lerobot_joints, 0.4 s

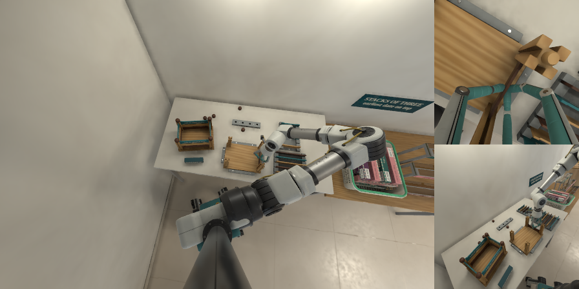R joints -11 107 -34 121 -97 41 -31, 261 -423 58, 1 3 -100, -49 -87 -3, 1, tips 0 -9 199, 4 4 198, -4 4 199. Torso joints 453. Base. Camera 31 -32 1134, 36 -12 -92, -34 -94 -1
{"j1.pos": -10.5, "j2.pos": 107.4, "j3.pos": -33.9, "j4.pos": 120.6, "j5.pos": -96.9, "j6.pos": 41.4, "j7.pos": -31.3, "grip.pos": 1, "thumb_x.pos": 0.0, "thumb_y.pos": -9.4, "thumb_z.pos": 199.1, "index_x.pos": 4.4, "index_y.pos": 4.0, "index_z.pos": 198.3, "middle_x.pos": -3.8, "middle_y.pos": 4.0, "middle_z.pos": 198.5, "t1.pos": 453.2, "forward.pos": 0.0, "left.pos": 0.0, "turn_left.pos": 0.0}

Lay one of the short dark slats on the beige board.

{"j1.pos": -10.8, "j2.pos": 106.8, "j3.pos": -33.7, "j4.pos": 120.5, "j5.pos": -97.9, "j6.pos": 41.6, "j7.pos": -30.7, "grip.pos": 4, "thumb_x.pos": 0.0, "thumb_y.pos": 3.6, "thumb_z.pos": 195.1, "index_x.pos": -9.6, "index_y.pos": -5.0, "index_z.pos": 192.3, "middle_x.pos": 9.2, "middle_y.pos": -7.0, "middle_z.pos": 192.5, "t1.pos": 453.2, "forward.pos": 0.0, "left.pos": -0.1, "turn_left.pos": 0.0}
